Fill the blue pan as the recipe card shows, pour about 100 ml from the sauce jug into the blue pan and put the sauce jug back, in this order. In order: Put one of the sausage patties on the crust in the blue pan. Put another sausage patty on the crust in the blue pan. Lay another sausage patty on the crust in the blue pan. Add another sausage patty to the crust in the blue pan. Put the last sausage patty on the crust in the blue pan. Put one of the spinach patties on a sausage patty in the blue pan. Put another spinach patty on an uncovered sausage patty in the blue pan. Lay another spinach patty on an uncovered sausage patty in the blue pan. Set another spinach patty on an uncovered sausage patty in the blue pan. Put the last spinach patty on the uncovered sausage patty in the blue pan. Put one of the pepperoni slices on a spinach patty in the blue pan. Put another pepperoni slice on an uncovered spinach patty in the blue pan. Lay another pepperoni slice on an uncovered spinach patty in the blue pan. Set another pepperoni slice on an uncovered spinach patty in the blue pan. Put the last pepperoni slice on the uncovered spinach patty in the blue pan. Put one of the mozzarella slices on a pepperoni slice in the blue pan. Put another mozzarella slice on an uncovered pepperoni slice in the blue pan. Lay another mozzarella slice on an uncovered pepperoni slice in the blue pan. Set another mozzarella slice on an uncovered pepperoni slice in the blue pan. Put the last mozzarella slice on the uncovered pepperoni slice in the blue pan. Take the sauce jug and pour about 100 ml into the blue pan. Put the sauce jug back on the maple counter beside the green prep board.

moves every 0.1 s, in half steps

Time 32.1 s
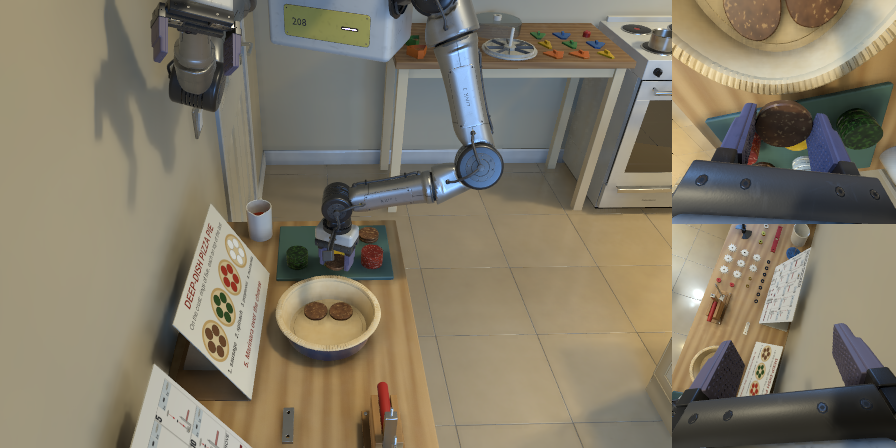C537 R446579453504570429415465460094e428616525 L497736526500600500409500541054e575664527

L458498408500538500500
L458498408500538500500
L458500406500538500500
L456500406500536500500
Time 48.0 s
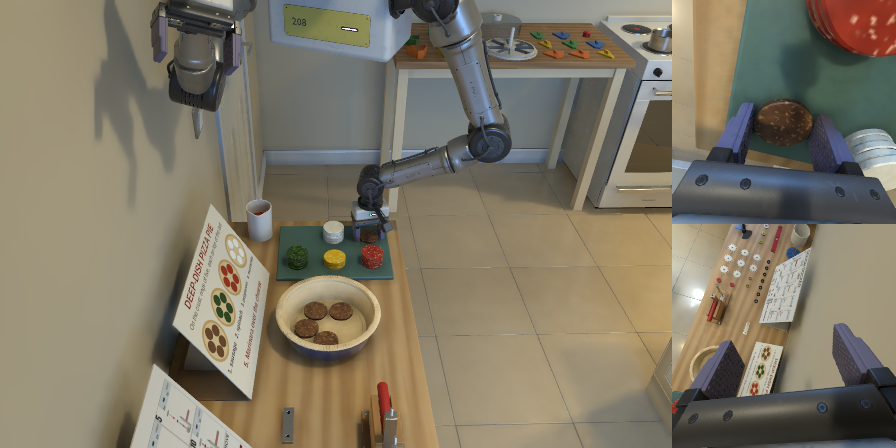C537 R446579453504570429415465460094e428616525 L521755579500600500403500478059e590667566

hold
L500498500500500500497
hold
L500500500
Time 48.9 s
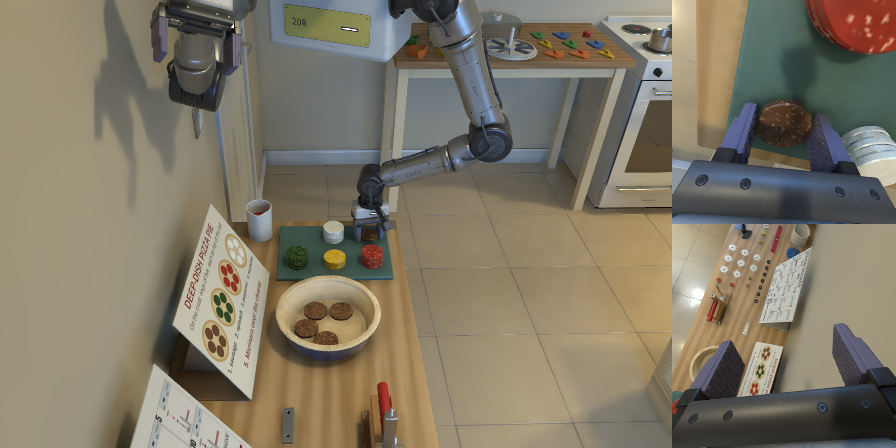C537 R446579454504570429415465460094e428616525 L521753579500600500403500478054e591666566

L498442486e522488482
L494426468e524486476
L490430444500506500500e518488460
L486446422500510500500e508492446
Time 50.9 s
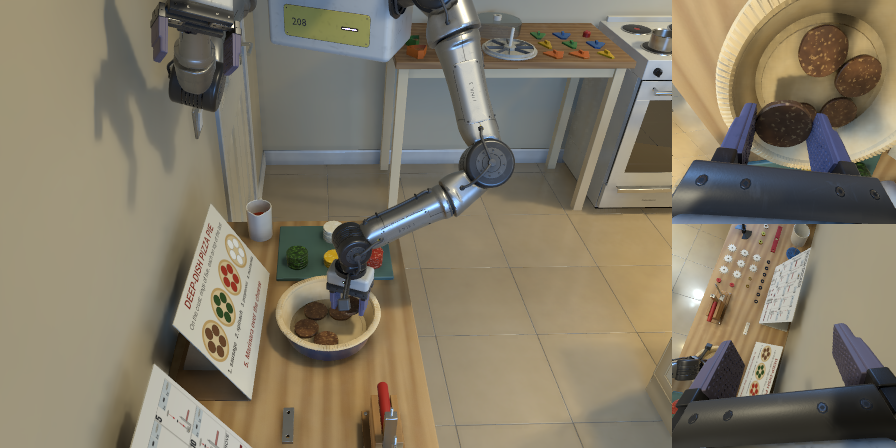C537 R446579453504570429415465460094e428616525 L505738490500600501406500534054e575655513

L498508486498502500500
hold
hold
hold
L500516500
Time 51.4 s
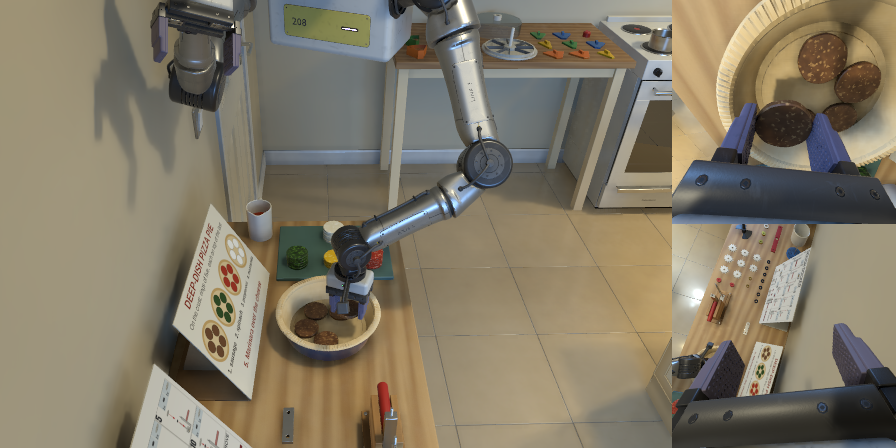C537 R446579453504570429415465460094e428616525 L505738489500600500406500534054e574655513

L500536502
L500552502
L500556502
L500552502
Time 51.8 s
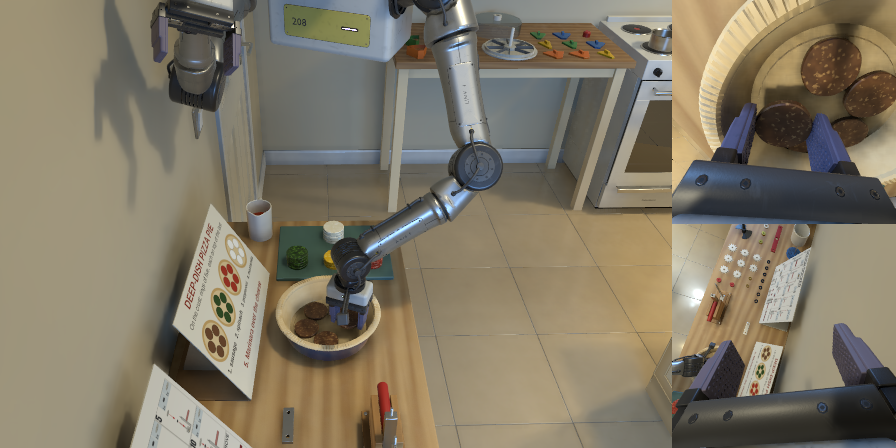C537 R446579453504570429415465460094e428616525 L505748489500600500406500534054e569658515

L500542502
L500528500
L500516498500500500506
hold
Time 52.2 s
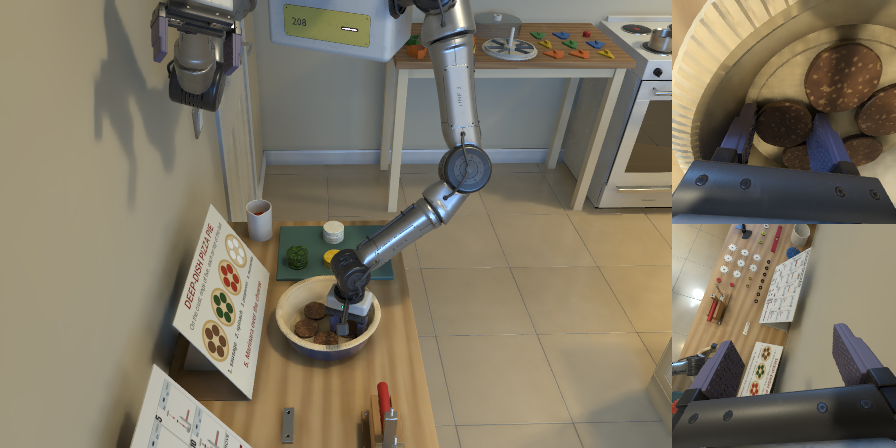C537 R446579453504570429415465460094e428616525 L505755489500600500406500534054e565661517

L500502500
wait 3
L502500500
hold
hold
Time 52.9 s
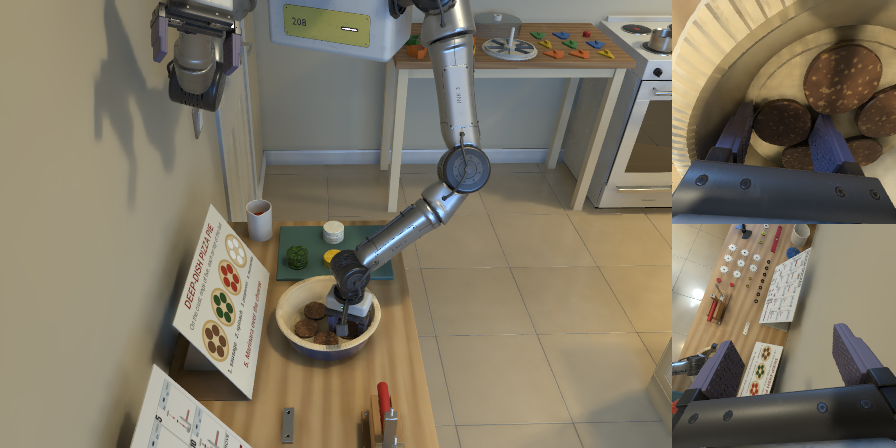C537 R446579453504570429415465460094e428616525 L505755489500600500406500534060e565661517

L502484500
L500464502
L492436504e530480482
L480420512500498500508
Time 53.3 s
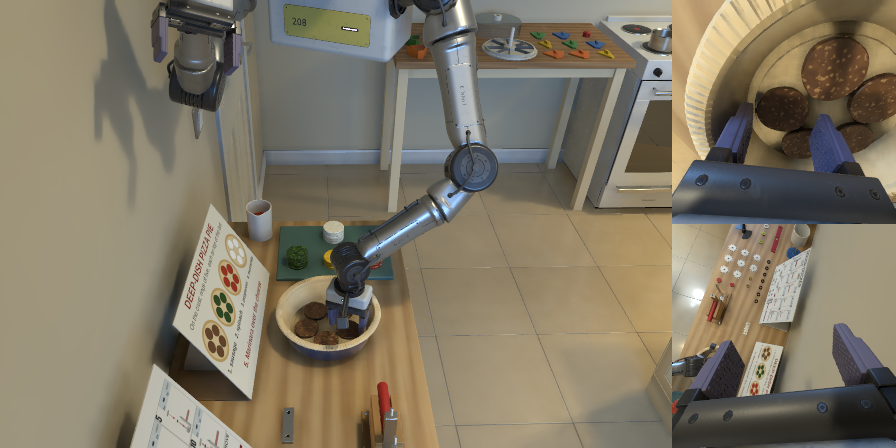C537 R446579454504570429415465460094e428616525 L504748490500600500406500534060e569658515

L468428536500492500500
L458452568502484500500
L450478588502478500500
L448494594500474500500
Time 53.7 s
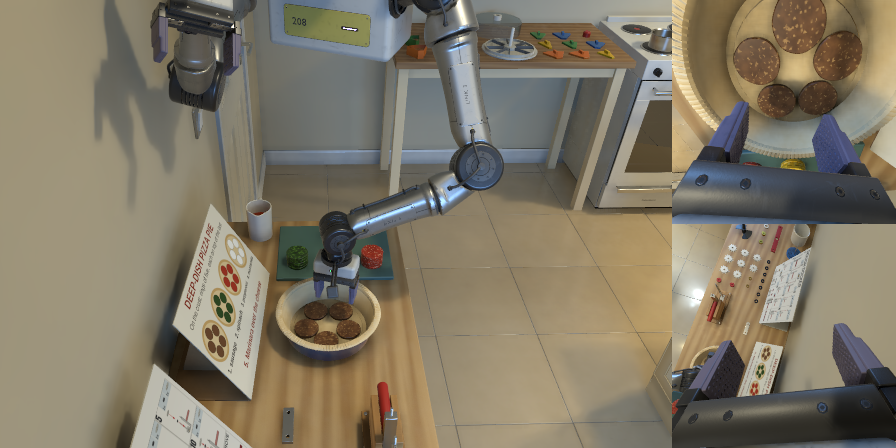C537 R446579453504570429415465460094e428616525 L496736502500600500403500525068e570660518

L448500596500474500500
L450500598500474500500e468532546
L450500596500474500500
L450500594500474500500
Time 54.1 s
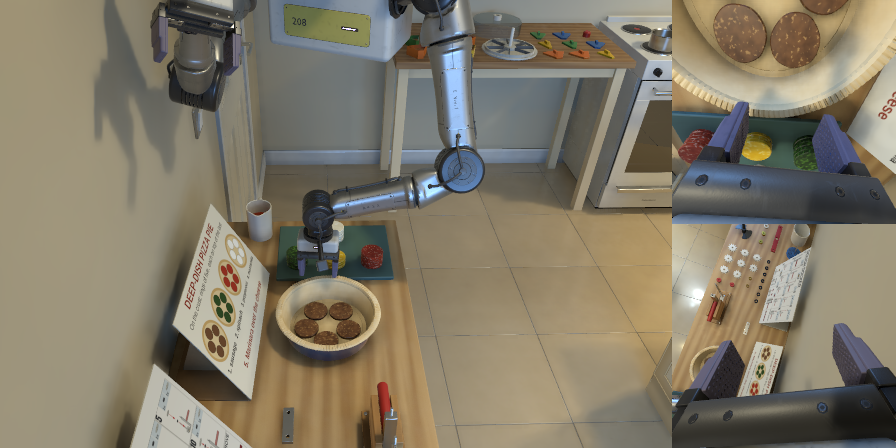C537 R446579453504570429415465460094e428616525 L486736522500600500400500505068e564667528

L450500596500474500500
L452500594500474500500
L456500586500476500500
L462500574500480500500e466514546
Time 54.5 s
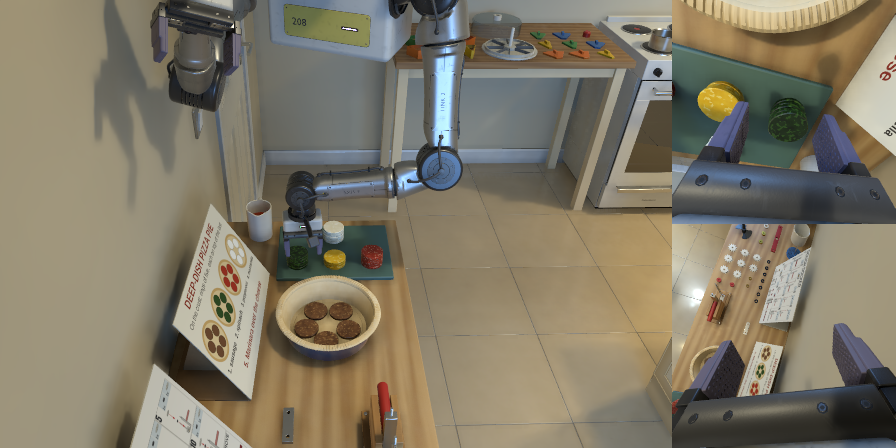C537 R446579454504570429415465460094e428616525 L476736542500600500401500486068e555673542

L474502552500486500500
L484502530500490500500
L494502514502494500500
hold
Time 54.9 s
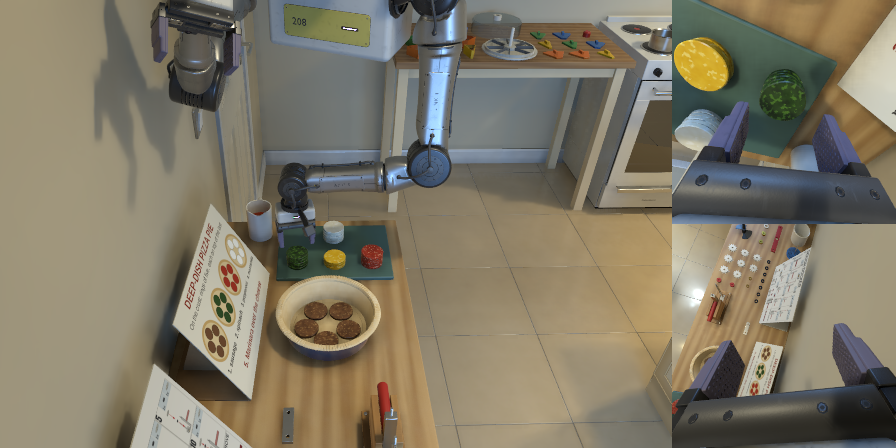C537 R446579454504570429415465460094e428616525 L472737550500600500402500478068e551674547

hold
hold
L502516498500500500497
L504532498
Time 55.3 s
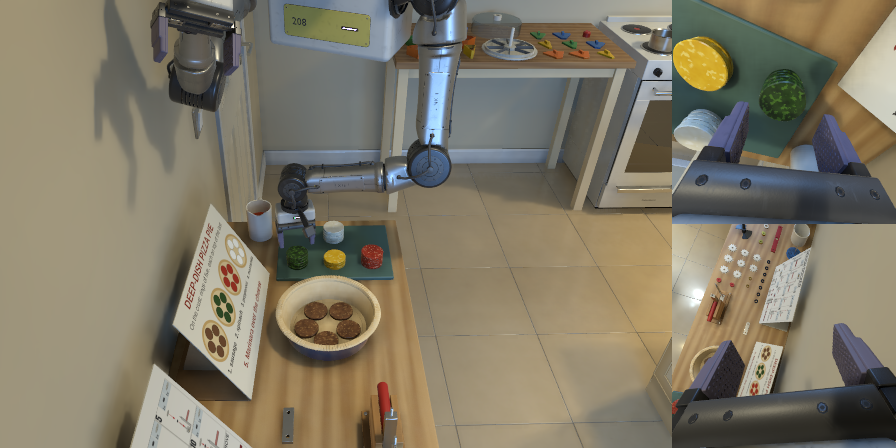C537 R446579453504570429415465460094e428616525 L472738550500600500402500478068e551674547

L504540500
L502540500
L500532498500500500496
L500520500
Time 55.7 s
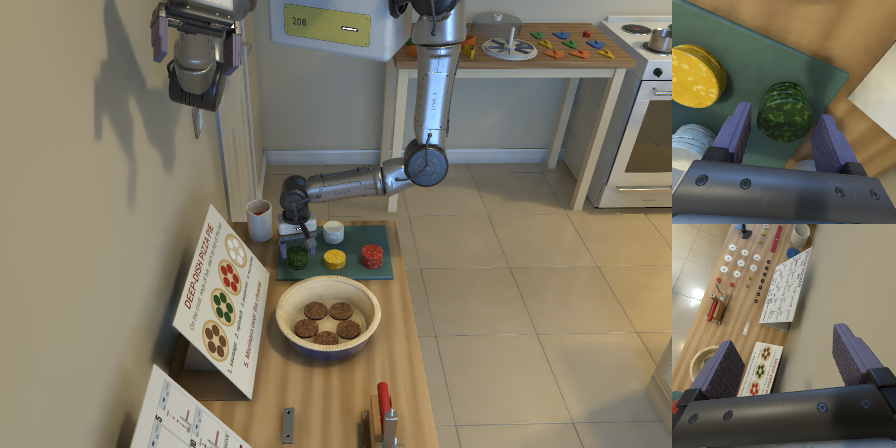C537 R446579454504570429415465460094e428616525 L472746549501600500402501478064e550674549

L500508500500500502497
hold
L500500500500500500497
L500500500
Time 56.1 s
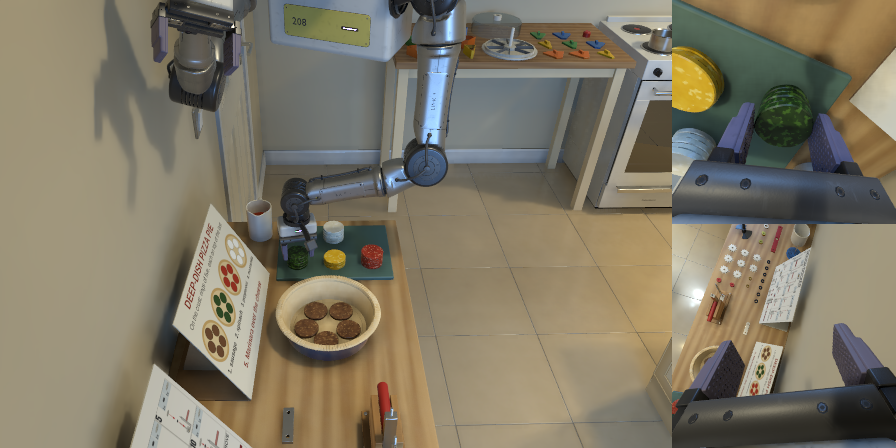C537 R446579453504570429415465460094e428616525 L472747549500600500402500478058e550674549

L500500500500500500497
hold
hold
hold
L500500500500500500497
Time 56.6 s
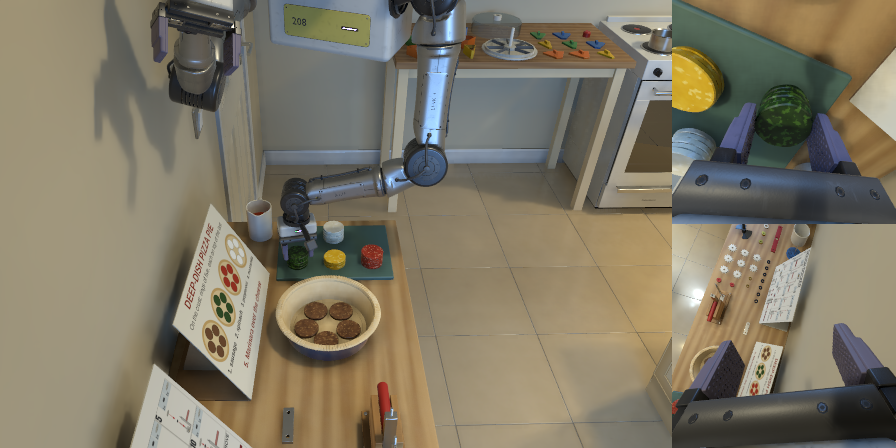C537 R446579453504570429415465460094e428616525 L472747549500600500402500478055e550674549

L500500500500500500496
L500500500500500500509
L500500500500500500497
L500500500500500500496
